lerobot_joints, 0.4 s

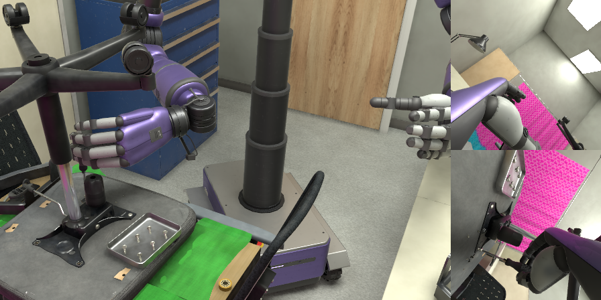R joints -9 16 -11 98 -71 -93 16, 445 -718 905, -45 -88 -18, 88 -47 10, 26, tips 26 55 217, 37 106 219, 7 109 219, -22 105 212, -48 107 191. L joints 33 27 -58 71 -1 41 126, 753 12 1080, -18 -98 10, -96 15 -24, 168, tips 26 18 216, 37 -182 218, 7 -183 219, -22 -184 213, -49 -181 180. Torso joints 688. Camera 1647 -705 1605, -81 26 -52, 29 96 2
{"right_j1.pos": -8.9, "right_j2.pos": 16.1, "right_j3.pos": -11.5, "right_j4.pos": 98.2, "right_j5.pos": -71.3, "right_j6.pos": -93.0, "right_j7.pos": 16.2, "right_grip.pos": 16, "right_thumb_x.pos": 26.4, "right_thumb_y.pos": 55.4, "right_thumb_z.pos": 217.3, "right_index_x.pos": 36.8, "right_index_y.pos": 106.4, "right_index_z.pos": 219.2, "right_middle_x.pos": 7.0, "right_middle_y.pos": 109.4, "right_middle_z.pos": 218.9, "right_ring_x.pos": -21.6, "right_ring_y.pos": 104.6, "right_ring_z.pos": 212.2, "right_little_x.pos": -48.3, "right_little_y.pos": 106.6, "right_little_z.pos": 190.9, "left_j1.pos": 33.2, "left_j2.pos": 27.4, "left_j3.pos": -58.0, "left_j4.pos": 70.8, "left_j5.pos": -0.9, "left_j6.pos": 40.7, "left_j7.pos": 125.8, "left_grip.pos": 100, "left_thumb_x.pos": 26.3, "left_thumb_y.pos": 18.5, "left_thumb_z.pos": 216.2, "left_index_x.pos": 36.8, "left_index_y.pos": -182.3, "left_index_z.pos": 218.3, "left_middle_x.pos": 7.0, "left_middle_y.pos": -182.9, "left_middle_z.pos": 219.3, "left_ring_x.pos": -21.9, "left_ring_y.pos": -184.0, "left_ring_z.pos": 212.7, "left_little_x.pos": -49.1, "left_little_y.pos": -180.7, "left_little_z.pos": 180.0, "t1.pos": 688.1}

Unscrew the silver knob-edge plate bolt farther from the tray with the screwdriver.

{"right_j1.pos": -18.3, "right_j2.pos": 23.5, "right_j3.pos": -14.7, "right_j4.pos": 105.8, "right_j5.pos": -69.3, "right_j6.pos": -83.4, "right_j7.pos": 20.1, "right_grip.pos": 7, "right_thumb_x.pos": 27.3, "right_thumb_y.pos": 83.3, "right_thumb_z.pos": 208.4, "right_index_x.pos": 35.9, "right_index_y.pos": 88.3, "right_index_z.pos": 213.1, "right_middle_x.pos": 7.2, "right_middle_y.pos": 103.9, "right_middle_z.pos": 217.0, "right_ring_x.pos": -20.8, "right_ring_y.pos": 101.4, "right_ring_z.pos": 211.1, "right_little_x.pos": -48.5, "right_little_y.pos": 107.3, "right_little_z.pos": 190.9, "left_j1.pos": 33.3, "left_j2.pos": 27.3, "left_j3.pos": -58.0, "left_j4.pos": 70.6, "left_j5.pos": -0.9, "left_j6.pos": 40.8, "left_j7.pos": 125.8, "left_grip.pos": 100, "left_thumb_x.pos": 26.3, "left_thumb_y.pos": 18.5, "left_thumb_z.pos": 216.2, "left_index_x.pos": 36.8, "left_index_y.pos": -182.3, "left_index_z.pos": 218.3, "left_middle_x.pos": 7.0, "left_middle_y.pos": -182.9, "left_middle_z.pos": 219.3, "left_ring_x.pos": -21.9, "left_ring_y.pos": -184.0, "left_ring_z.pos": 212.7, "left_little_x.pos": -49.1, "left_little_y.pos": -180.7, "left_little_z.pos": 180.0, "t1.pos": 688.4}
